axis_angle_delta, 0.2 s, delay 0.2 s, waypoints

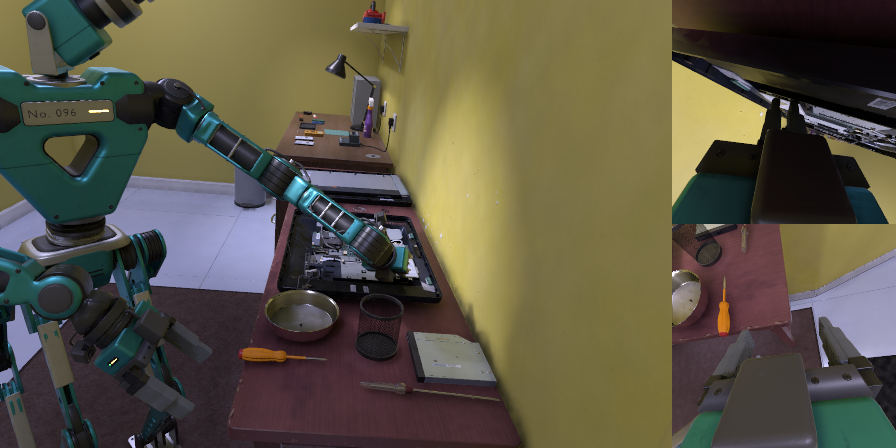R 581 -27 86, 48 57 -67, 72 -69 -6, 94. L 526 538 50, -15 78 -61, -91 -35 -21, 13. Camera 1057 -265 549, -63 68 -38, 71 70 8

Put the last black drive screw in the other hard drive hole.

right position: 0.0 0.0 0.0
left position: -0.1 -0.1 0.8; rotation: -0.22 0.76 0.61 0.2; gripper: 2.4
